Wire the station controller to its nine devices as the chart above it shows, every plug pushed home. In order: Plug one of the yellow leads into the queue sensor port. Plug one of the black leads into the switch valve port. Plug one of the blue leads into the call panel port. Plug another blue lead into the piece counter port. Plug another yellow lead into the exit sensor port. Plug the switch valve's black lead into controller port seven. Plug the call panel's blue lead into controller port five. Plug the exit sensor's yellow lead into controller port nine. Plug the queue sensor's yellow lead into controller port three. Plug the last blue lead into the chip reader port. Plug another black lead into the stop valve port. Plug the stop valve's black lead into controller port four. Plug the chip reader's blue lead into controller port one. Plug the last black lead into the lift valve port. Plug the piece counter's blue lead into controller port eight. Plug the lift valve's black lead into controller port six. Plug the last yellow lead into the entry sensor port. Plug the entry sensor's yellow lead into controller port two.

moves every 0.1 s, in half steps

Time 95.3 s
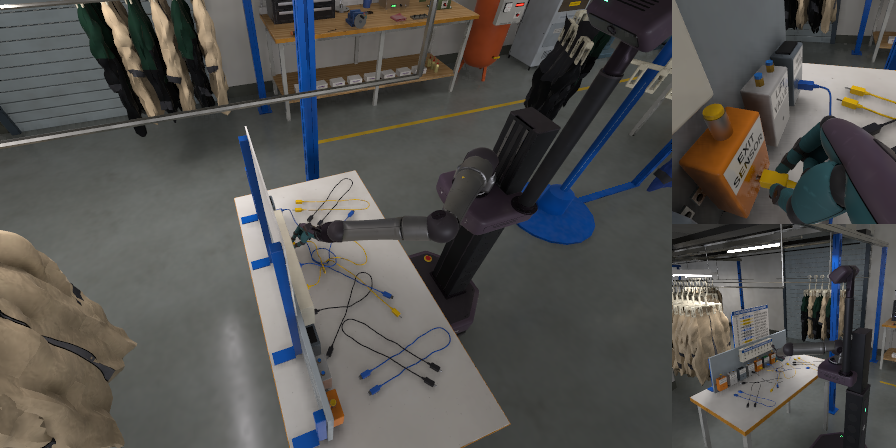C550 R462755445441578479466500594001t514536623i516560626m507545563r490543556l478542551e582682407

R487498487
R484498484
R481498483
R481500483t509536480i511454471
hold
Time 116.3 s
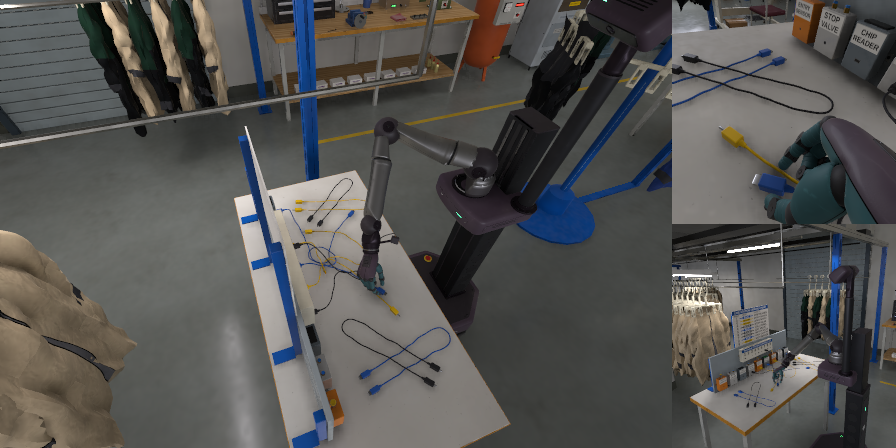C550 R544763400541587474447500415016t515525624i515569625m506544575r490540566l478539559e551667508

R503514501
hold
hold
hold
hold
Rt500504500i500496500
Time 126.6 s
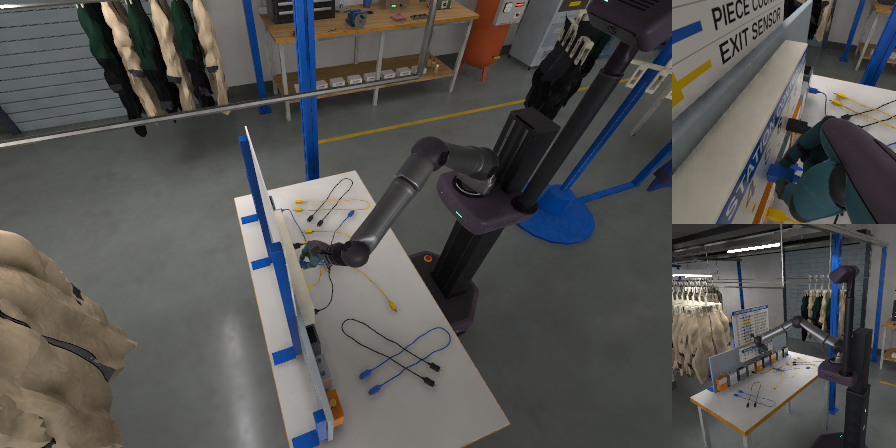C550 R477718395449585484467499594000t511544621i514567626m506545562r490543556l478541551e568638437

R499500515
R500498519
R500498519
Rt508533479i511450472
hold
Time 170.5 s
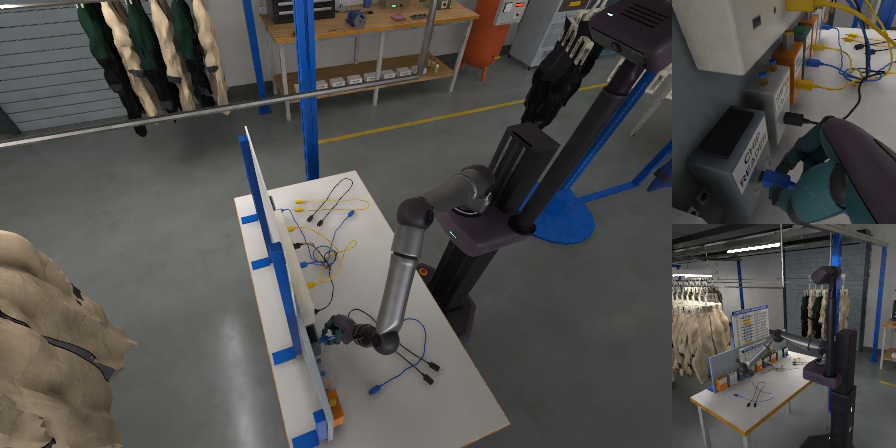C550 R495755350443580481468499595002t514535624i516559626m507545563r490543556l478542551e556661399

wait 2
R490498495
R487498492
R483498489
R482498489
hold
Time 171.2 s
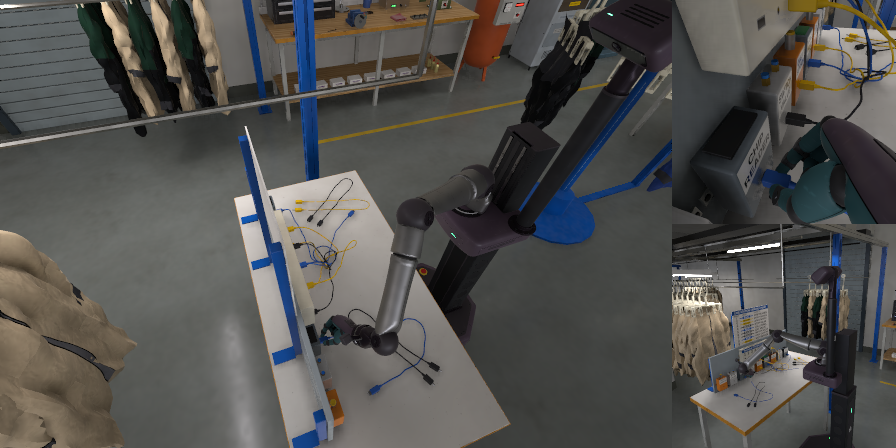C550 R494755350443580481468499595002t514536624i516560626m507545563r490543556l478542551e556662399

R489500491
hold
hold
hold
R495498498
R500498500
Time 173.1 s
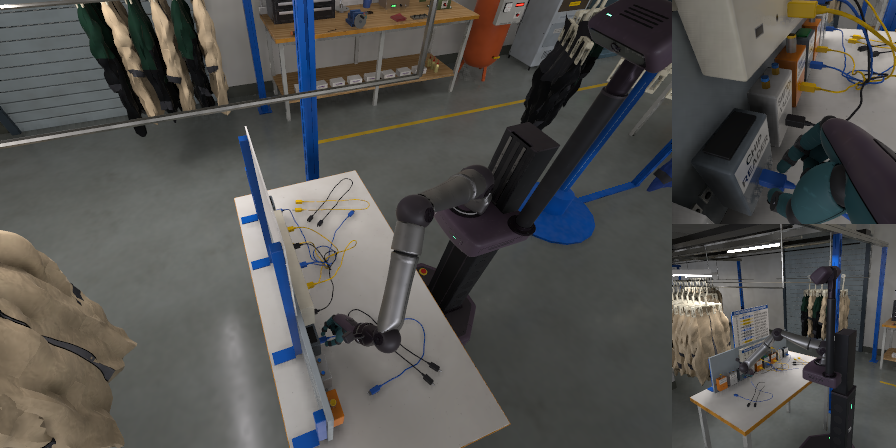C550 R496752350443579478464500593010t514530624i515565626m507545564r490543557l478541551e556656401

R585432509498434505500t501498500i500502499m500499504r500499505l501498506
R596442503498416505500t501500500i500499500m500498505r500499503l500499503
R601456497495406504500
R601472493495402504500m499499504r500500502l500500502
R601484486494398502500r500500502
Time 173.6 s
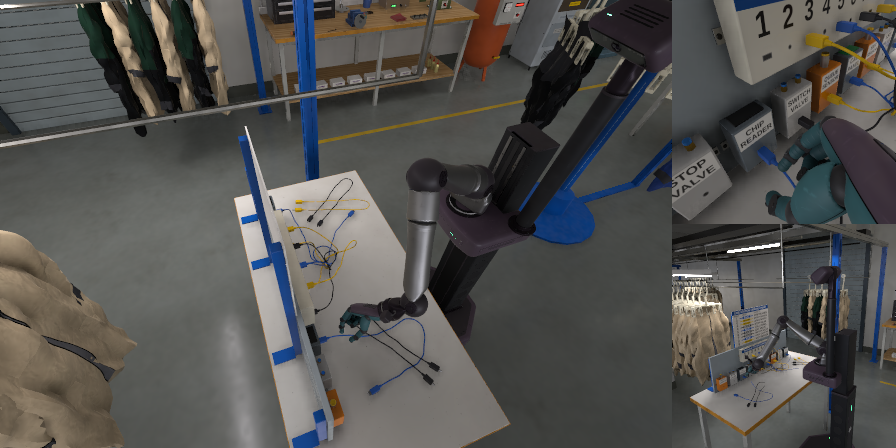C550 R514742348460577450422499562011t515528624i515566625m507542572r490540562l478540556e561634411

R599494481494398502500m500501502r500500502
R598500477496398499500r500500502l500500502
R595508474494398500500r500500502
R593512470493398498500r500500502e439524580
R592518466493398498500l501499501
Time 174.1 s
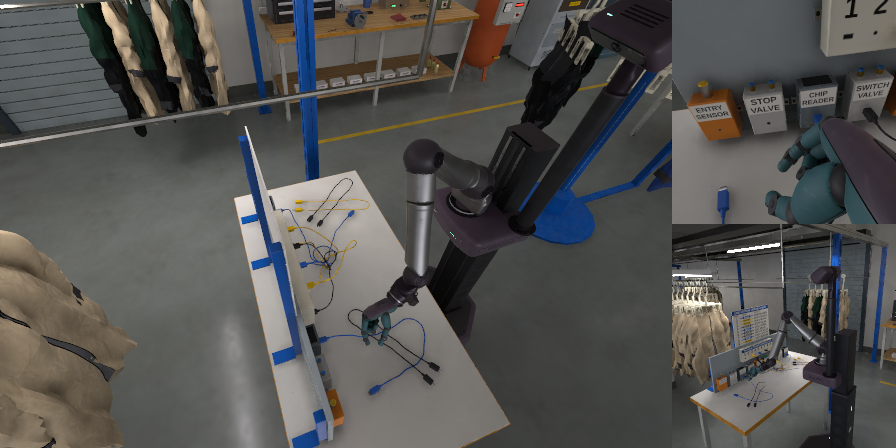C550 R534742342501574433400500498012t515528624i515566625m507543574r490540565l478540559e557629422

R589520463493396498500
R587526459490396497500
R583530459490398497500
R575534459492406496500
R563534461493416498500
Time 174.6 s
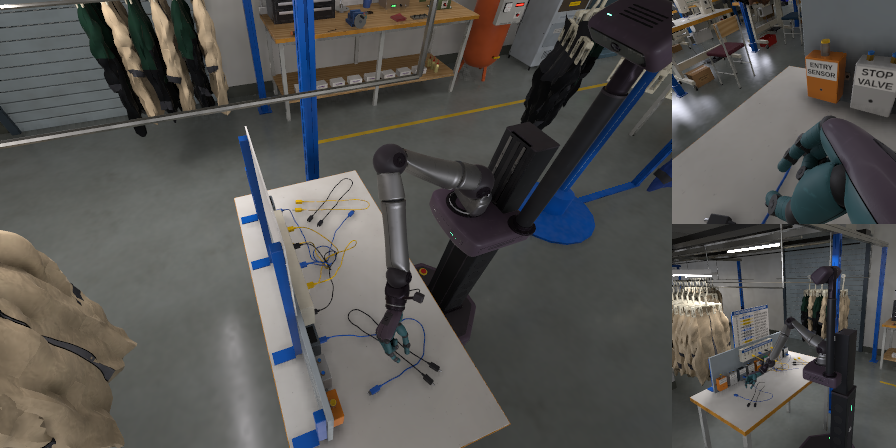C550 R553747335544571445421502439012t515528624i515566625m507543574r490540566l479539560e540649441

R548534467494436500500
R535532473494456500500
R521524482496474499500
hold
hold
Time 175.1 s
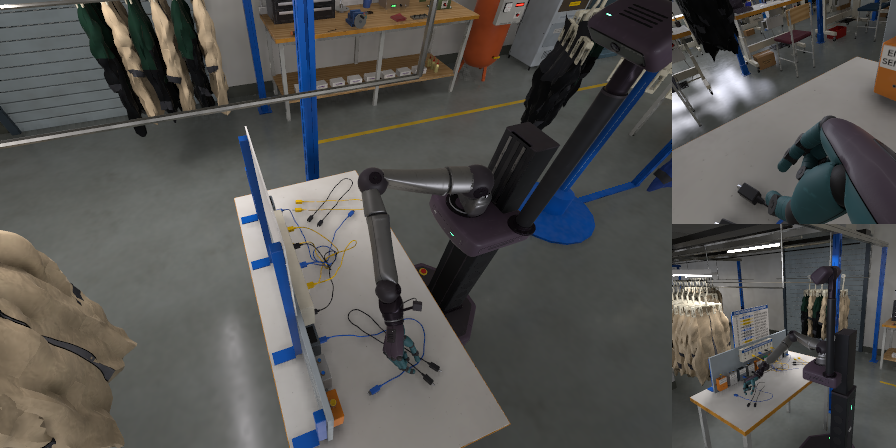C550 R563754329562570464449500414012t515528624i515566625m507543574r490540566l479539560e533677450

hold
hold
hold
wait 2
R502496499
hold
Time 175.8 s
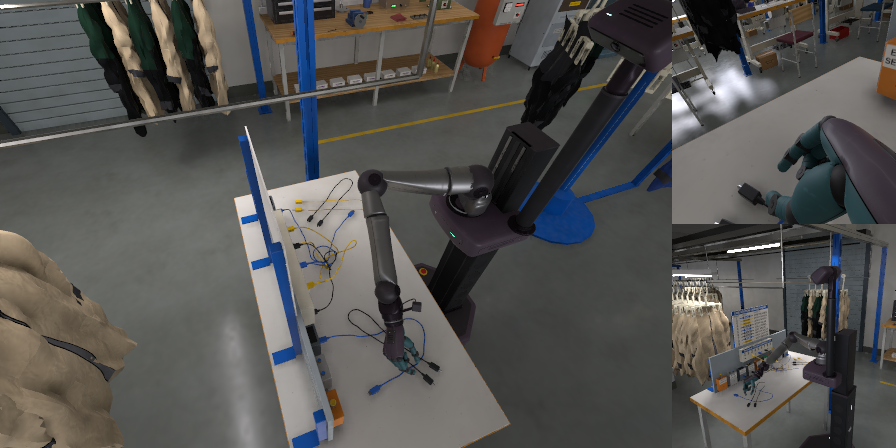C550 R563754329562569464450500413012t515528624i515566625m507543574r490540566l479539560e533679450

hold
hold
hold
R521506495500512500500t500497500i500503500
R538512489500524500500
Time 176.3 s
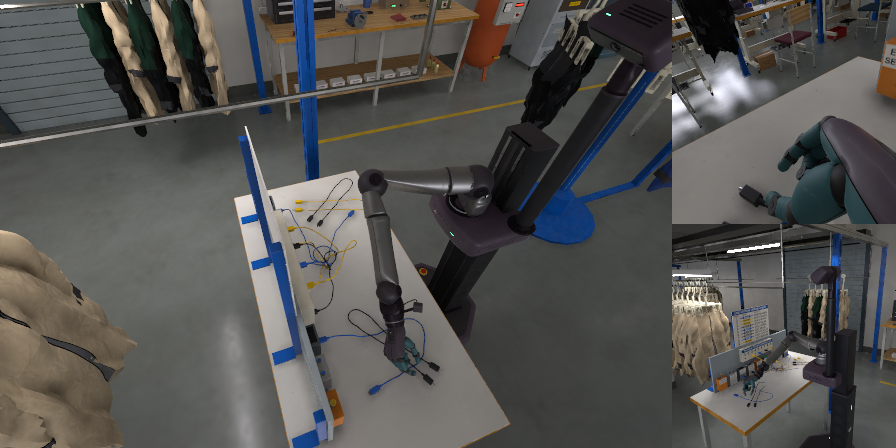C550 R565754328562569462447500415014t515527624i515567625m507543574r490540566l479539560e534677449

R554516485500532500500
R552516484500536500500
R544514487501534502500
R533514491501528502500
R520522495501518502500
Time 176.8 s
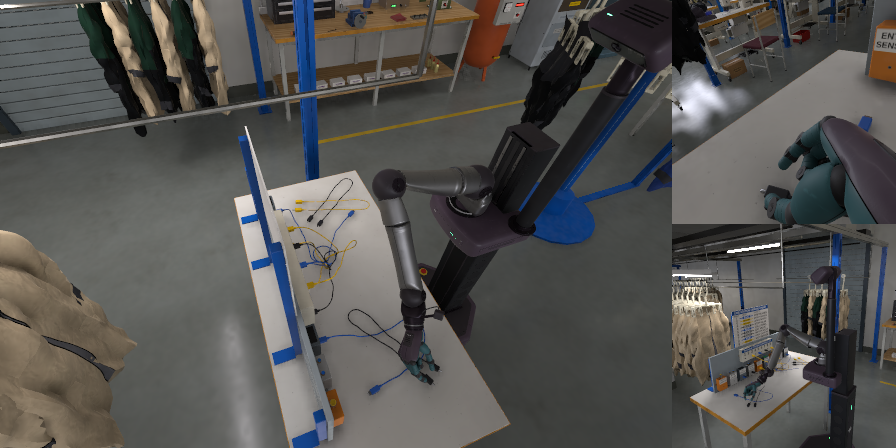C550 R573758324552569450431500428016t515525624i515569625m507543574r490540566l479539560e541658426

R509532501501510502500
R505540502
R503540503
R503532501
R501524502
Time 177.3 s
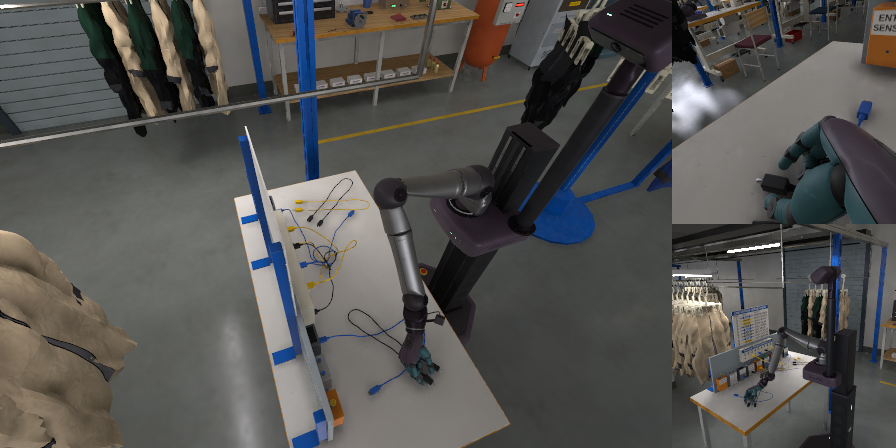C550 R574765324550570449429500430016t515525624i515569625m507543574r490540566l479539560e542662421

hold
hold
hold
hold
Rt500504500i500495500
hold
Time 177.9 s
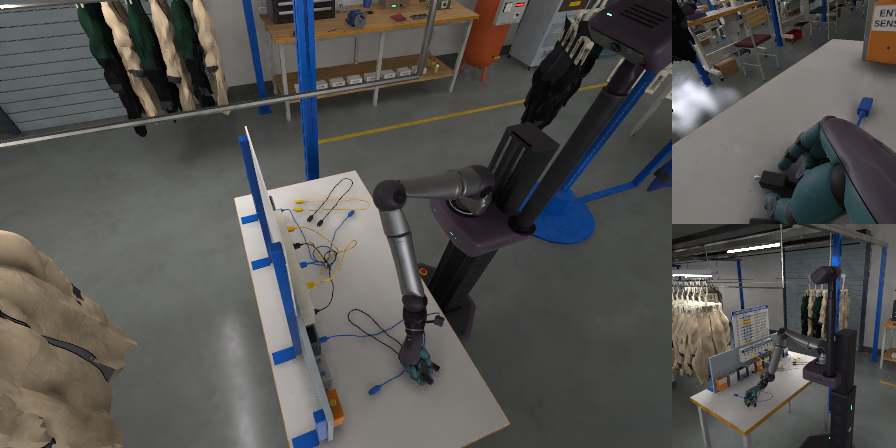C550 R574766324550570449429500430015t515526624i515568626m507543574r490540566l479539560e542663420

Rt500504500i500495500
Rt500504500i500494500
Ri500495500
Rt500503500i501494500
Rt500503500i501494500
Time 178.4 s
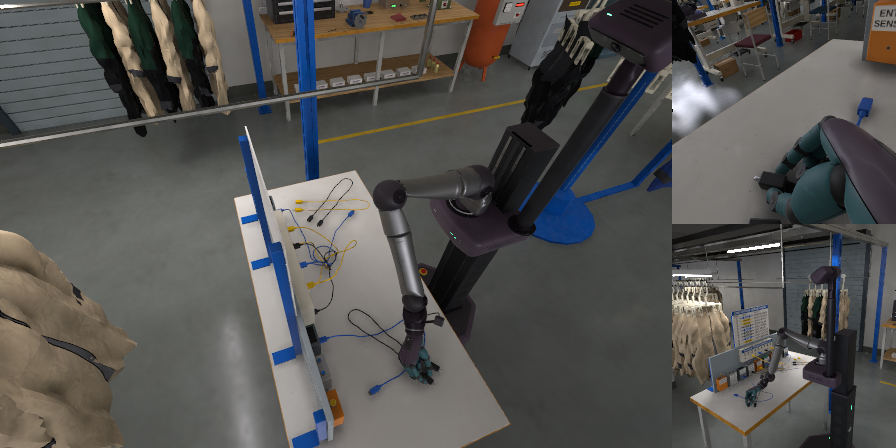C550 R574766324550570449429500430005t515531624i516560626m507543574r490540566l479539560e542663420

Rt500502500i501496499
Rt500508498i501491497m500500498r500500498l500500498
Rt501514495i502486494m500500497r500500497
Rt501516495i502486494m500500497l501500497
Rt502517495i503484494m500500497r500500497
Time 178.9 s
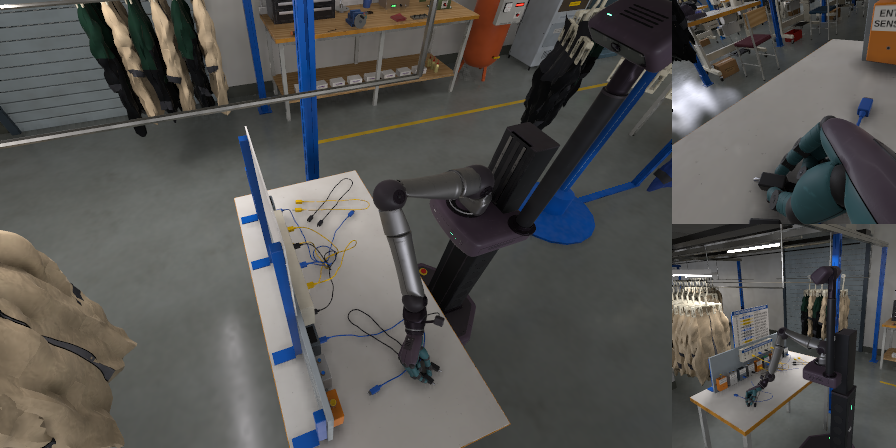C550 R574766324550570449429500430003t515532624i516557625m507544571r490540563l479539557e542663420

Rm500500497r500500497l501501497
Rm500500497r500500497
Rm500500497r500500497l500500498
Rm500500497r500500497l500500498
hold
R501490502m500500497r499501498l500501498
R501482502
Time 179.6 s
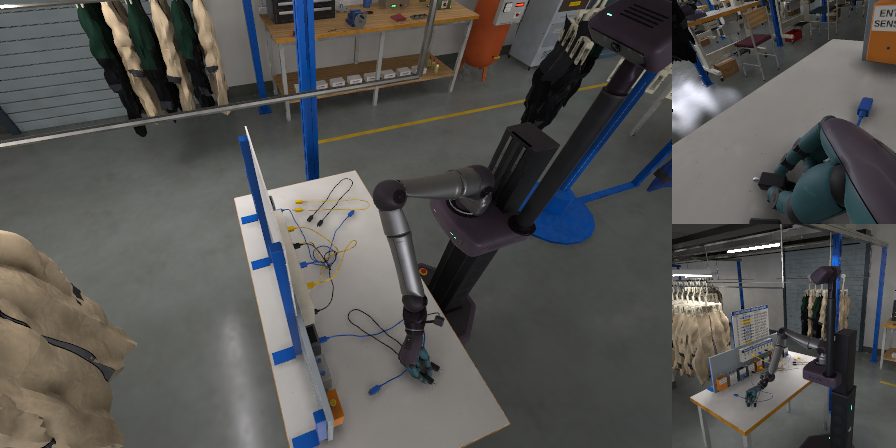C550 R574766324550570449429500430003t515532624i516558626m507544565r490540558l479540553e542663420

R503472501
R503470503m500501499r500501499l500501499
R503476503
hold
Rt503516495r500501499l500501499
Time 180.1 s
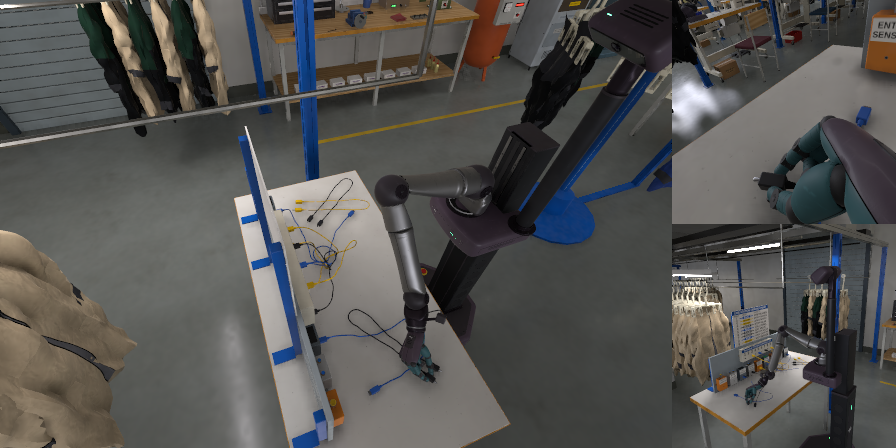C550 R574762324550570449429500430004t515532624i517558626m507545563r490541557l478541552e543659421

R501496502
hold
hold
R496468506498512501500
R491438510498526501500
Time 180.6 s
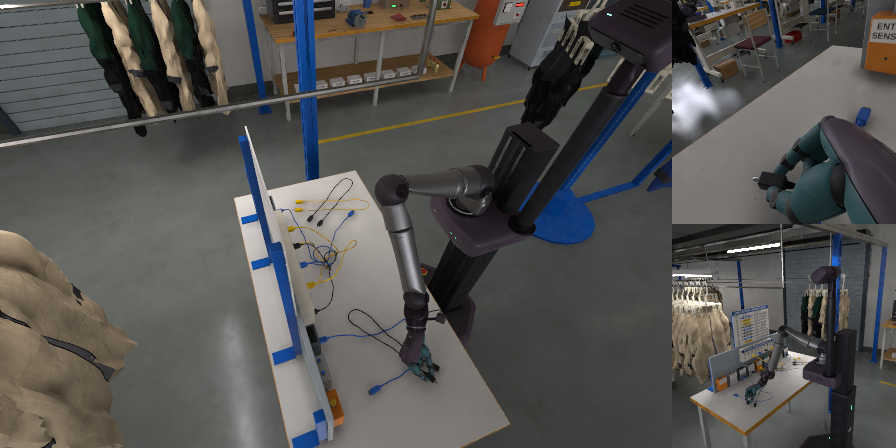C550 R574760324550570448428500431004t516532624i517558626m507545563r490542556l478542551e543658421

R475420515500550500500
R461422522500574500500
R443438526500590500500
R432456530500600500500
R422474531501604502500
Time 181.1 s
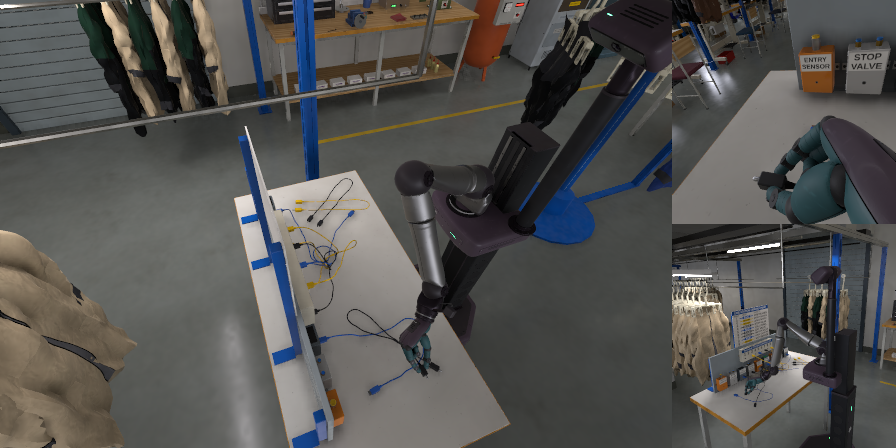C550 R566748326526569432407500464004t516532624i517558626m507545563r490542556l478542551e555640413

R419486530503606501500
R414498526503608501500
R410506522502608499500
R405516518502608499500e511560445
R398522512500606500500
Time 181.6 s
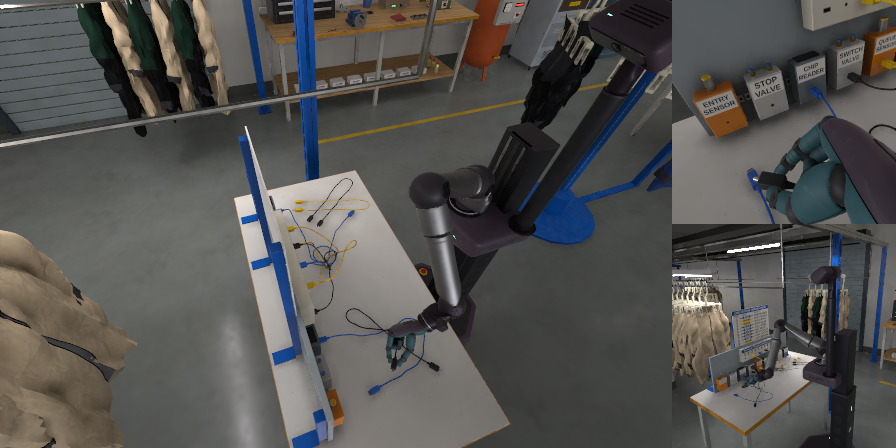C550 R545746331471569434408500540004t516532624i517558626m507545563r490542556l478542551e562642402

R390528506500606500500
R383532498500604500500
R384534494502592499500
R390534489502578499500
R407528488500556500500
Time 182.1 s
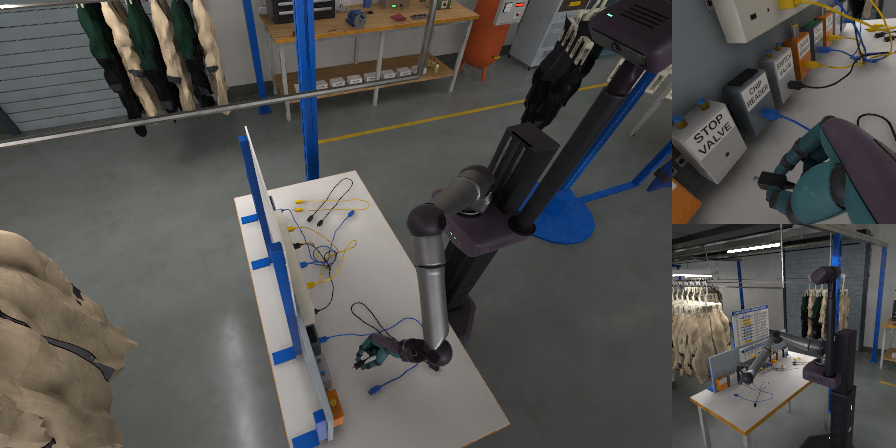C550 R521752331436569466453500588004t516532624i517558626m507545563r490542556l478542551e563662392

R424520488500536500500
R451510492
R473504496498508501500
hold
hold
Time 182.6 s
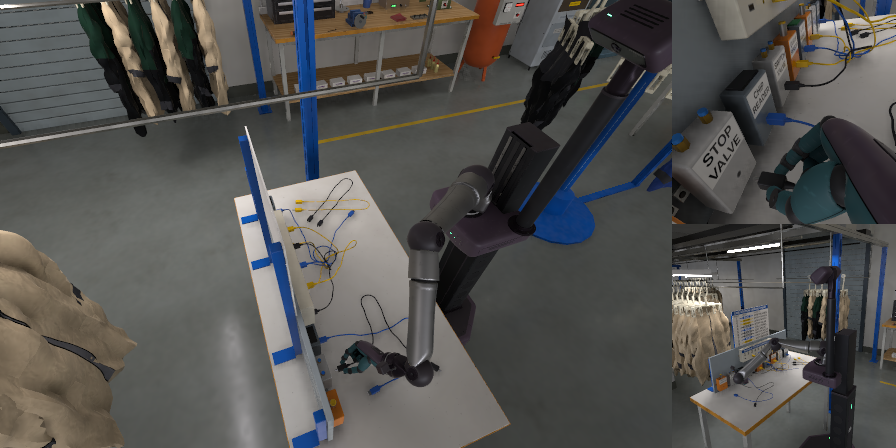C550 R510755329432569476467500595004t516532624i517558626m507545563r490542556l478542551e565673388

hold
hold
R496498501500500500500
R489500499500502500500
R485500499
R482500498500504500500
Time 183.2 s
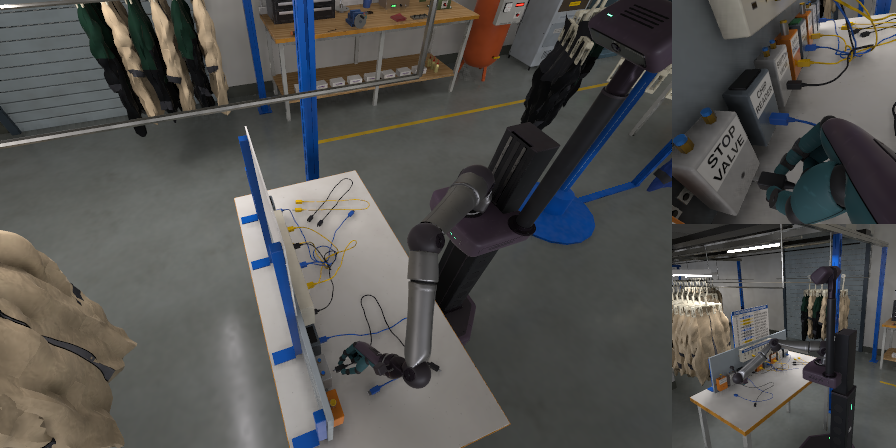C550 R509756329432569477468500595004t516532624i517558626m507545563r490542556l478542551e565674388

R484498497
R484498497
R487498498
R487498498
R489498498
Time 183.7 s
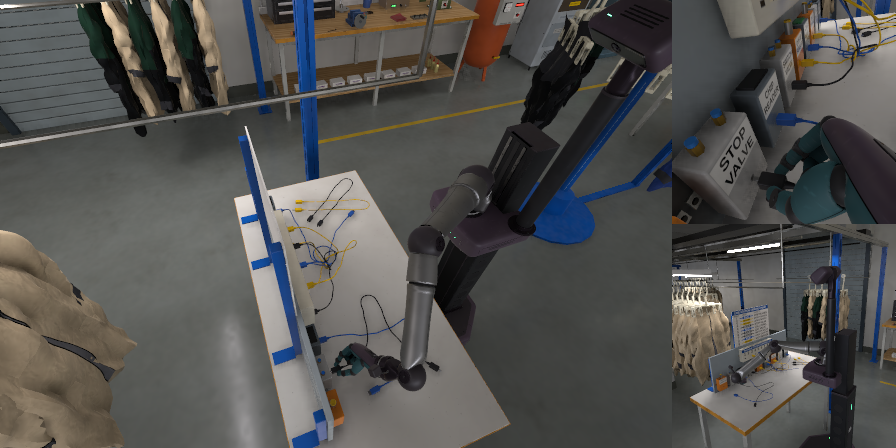C550 R505756328431569478469500595004t516532624i517558626m507545563r490542556l478542551e565676387

R491498499
R494498500
hold
hold
hold
R494498500t504525490i504476489l500499501
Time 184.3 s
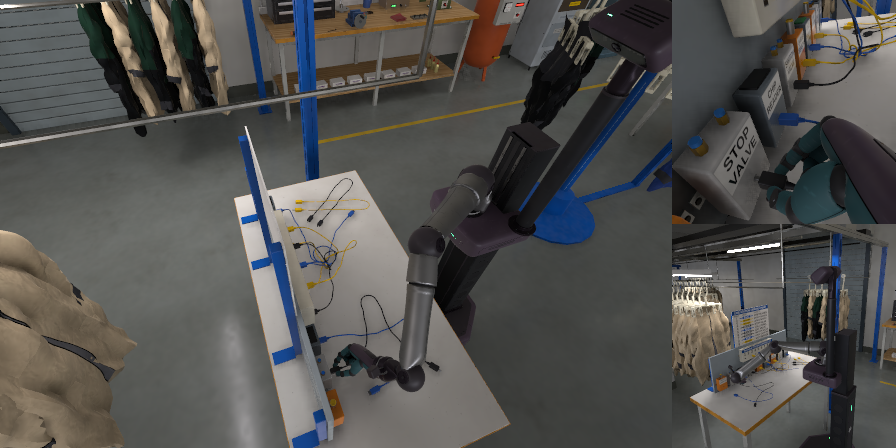C550 R505756328432569478469500595004t516532624i516558626m507545563r490542556l478542551e566677387

R492498496t505533484i506468483
R490498495t506534484r500501500
R490498495i507467482l501500500
R490498495
hold
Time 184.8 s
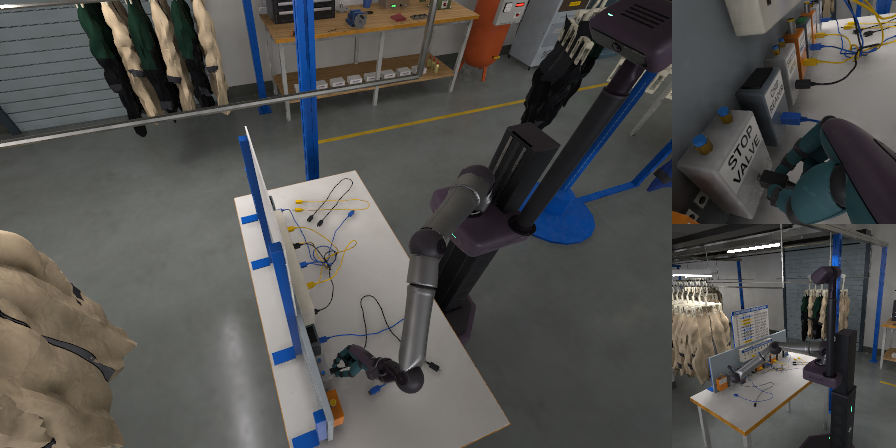C550 R504756327432570478470500595002t516534624i516558626m507545563r490543556l478541551e566679387

hold
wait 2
R489498498
R484498497
R482498496
R479498495
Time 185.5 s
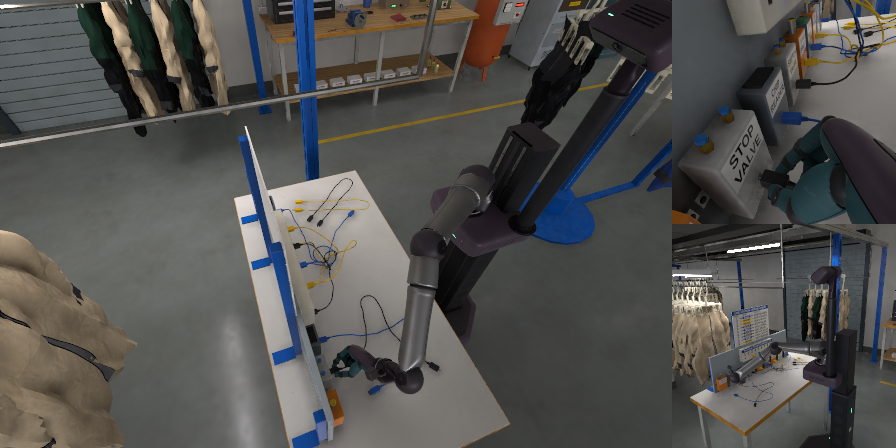C550 R504756327432570478470500595002t515535623i516559626m507545563r490543556l478541551e567679386

R480498496t504532485i507465481
hold
hold
R484498497
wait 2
R486502496
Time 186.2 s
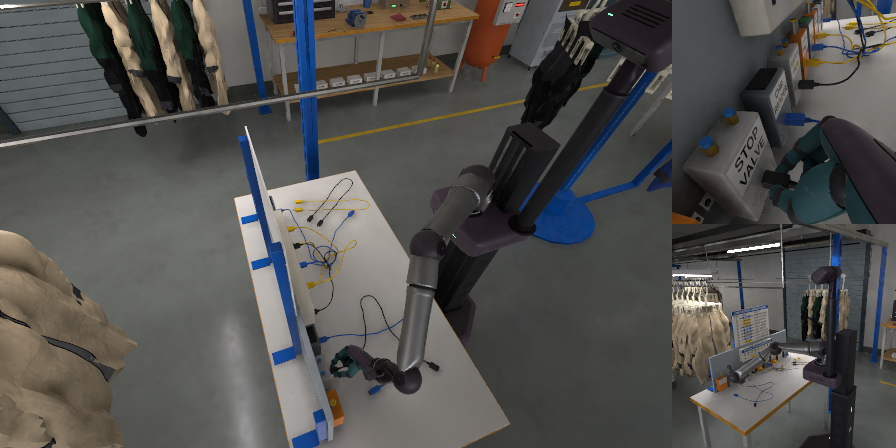C550 R503756326432570478470500595002t513535623i516559626m507545563r490543556l478541551e567680386

R482502498
hold
hold
hold
R490502501
R497500503
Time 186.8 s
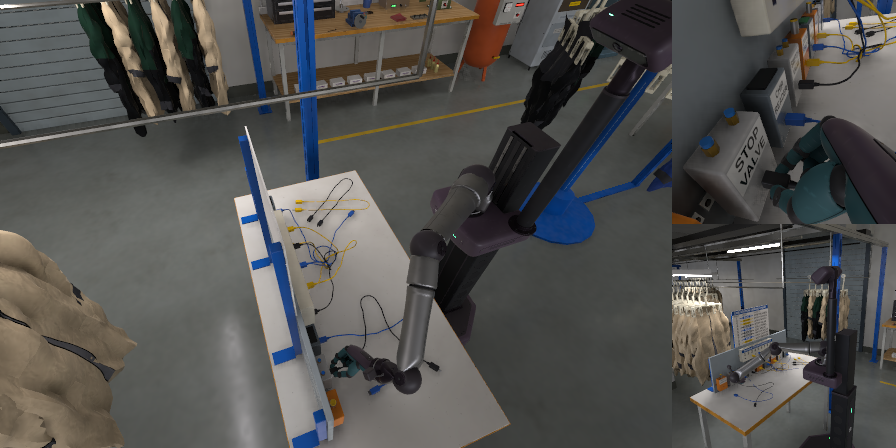C550 R503756327432570478470500595002t513535623i516559626m507545563r490543556l478541551e567680386

R502500506
R505498507
hold
hold
hold
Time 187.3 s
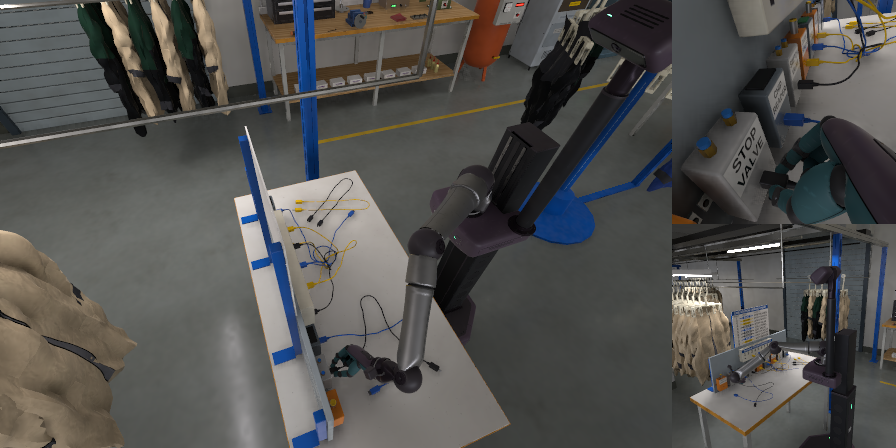C550 R503756327431569478469500595002t514534623i516558626m507545563r490543556l478541551e566678387

hold
Rt503525490i505473487
R499498503t501509498i501490497
Rt500499500i500501500
R501494502499498498500t500497500i500503500
R517476507499490498500t500496500i500505500
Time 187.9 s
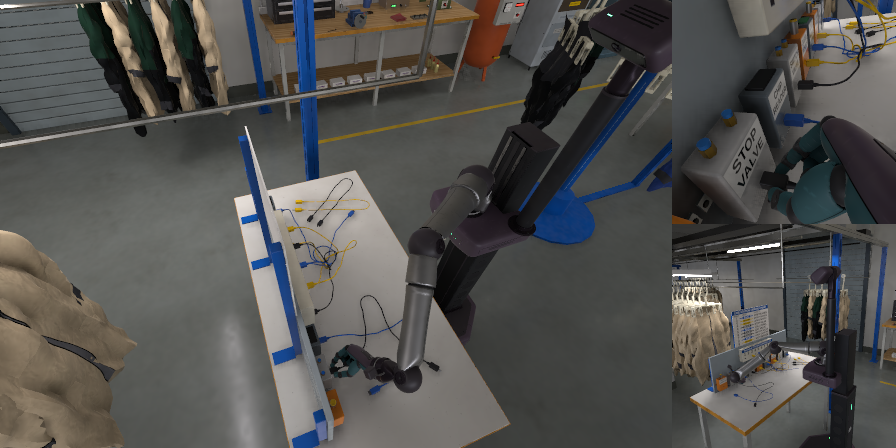C550 R503756327432569478469500595006t514532624i516561626m507545563r490543556l478541551e566678387

R534456512499480498500t501494500i500507499m500498503r500498503l500499502
R549438513501456497500t501496500i499505499m500497505r500498506l500498506
R556434510501434497500t501499501i499502500m499499507r500500505
R561442511503418497500m499500506r500499503l500499503
R567454509505408496500t500501500r500500502l501500502
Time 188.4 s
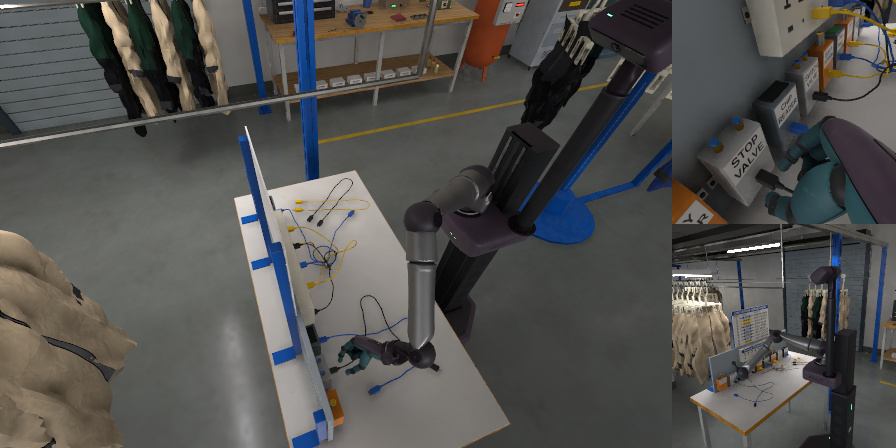C550 R511746327442570458442500581012t515527625i515567626m506543570r490541562l478539557e560657396

R574466506505402496500m500501504
R582476505507400495500m500500502r500500502l501500502
R589486507507400495500m500501502r500500502e483426578
R594492510508400497500l500500501
R598498515506400498500r500500502
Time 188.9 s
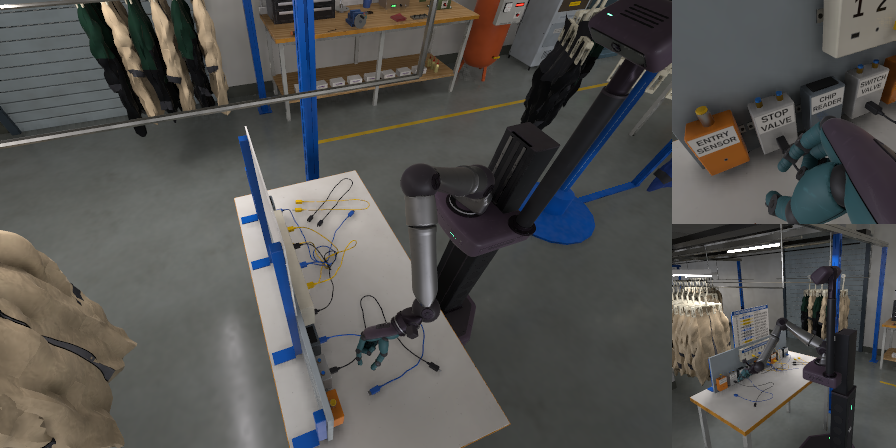C550 R528741327481574435404499528012t515528624i515566626m506543574r490541565l479539559e557639411

R603504517506400498500
R608510524506398500500r500499501
R612514529506398500500
R614518535505398502500
R613524539505400502500
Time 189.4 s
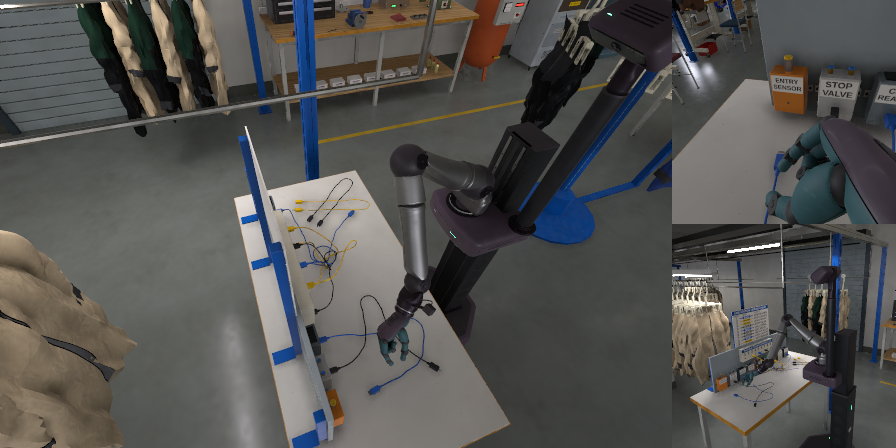C550 R550743331525577441408500461012t515528624i515566626m506543574r490540566l479539559e550636427

R605530542503406503500
R594532539503414503500
R576534531501432502500
R557534518499450503500
R535526509498470501500
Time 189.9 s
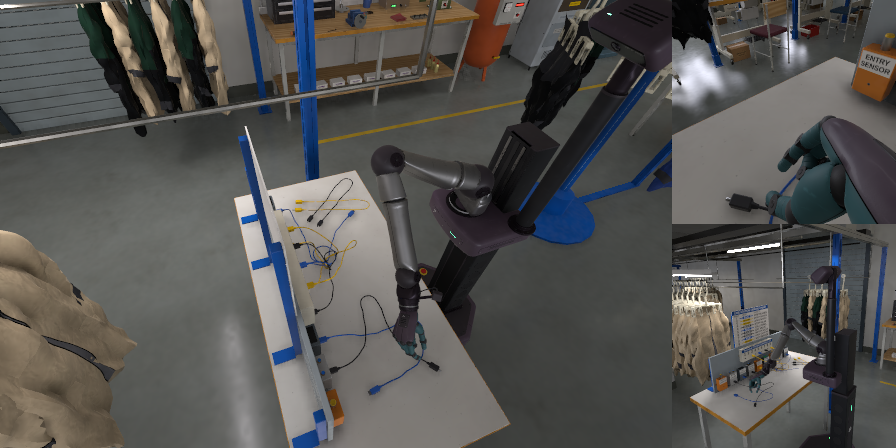C550 R569749338549579463439500421012t515528624i515566626m506543574r490540566l479539559e540649441

hold
R507506502
hold
hold
hold
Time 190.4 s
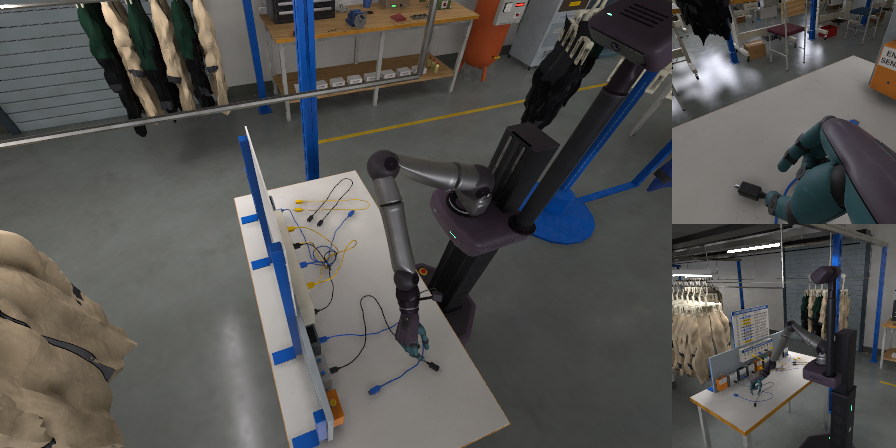C550 R572752339552579467447500415012t515528624i515566626m506543574r490540566l479539559e538653442

R515506495i500499500
R529514486
R540522480500502500500
R541524477
R536520481
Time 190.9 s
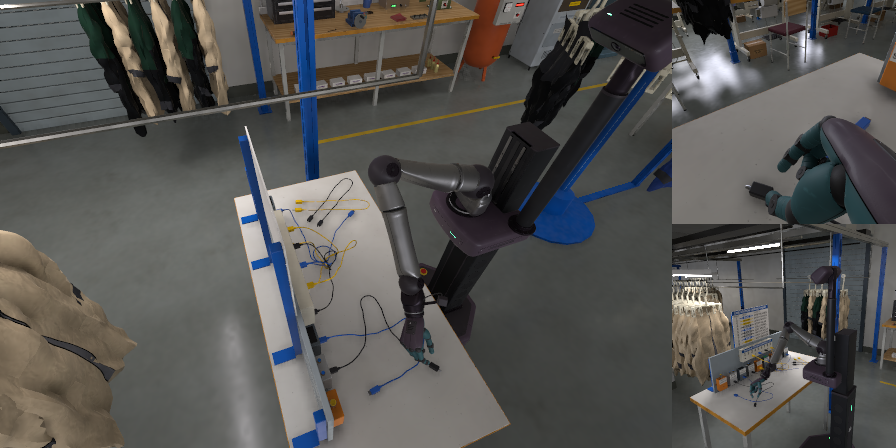C550 R576755336552579467447500415011t515528624i515566626m506543574r490540566l479539559e539654436

R529518486
R518524492
R511534496
R506540498
R503540501
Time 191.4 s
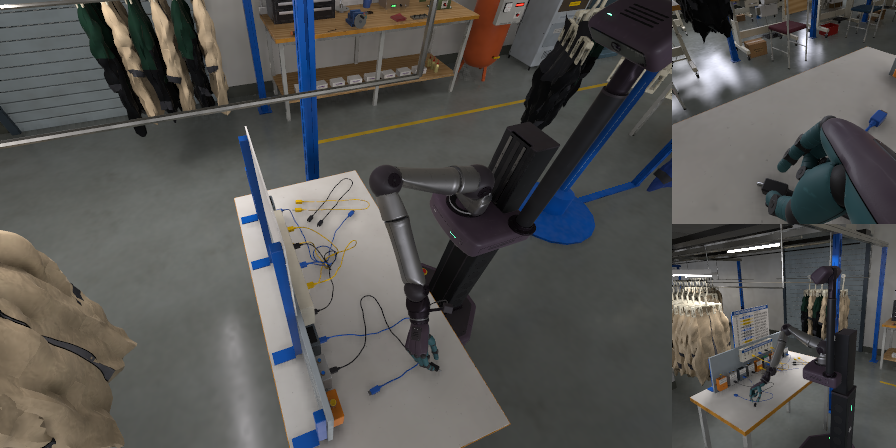C550 R580761333552579467446500416011t515528624i515566626m506543574r490540566l479539559e539659430

R501532502
R501524504
hold
hold
hold
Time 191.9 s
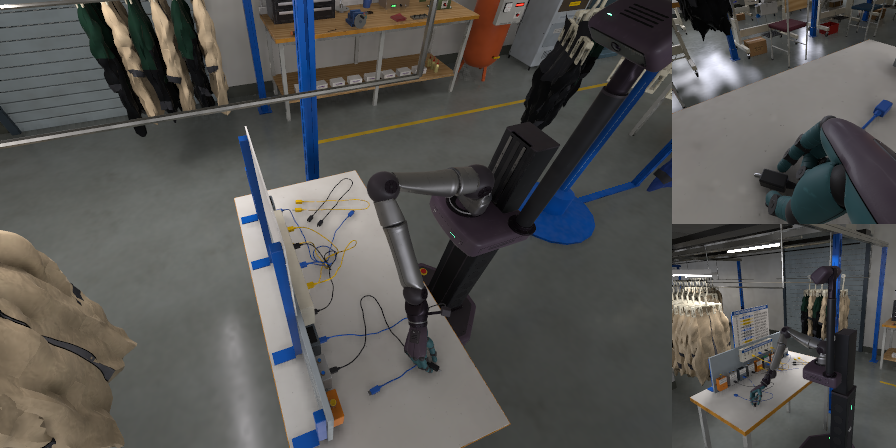C550 R580766333552579467446500416011t515528624i515566626m506543574r490540566l479539559e539664430

R501500502
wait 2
Rt500501500
Rt500504500i500494500
hold
R501498502t500504500i501493500
Rt500504500i501493499
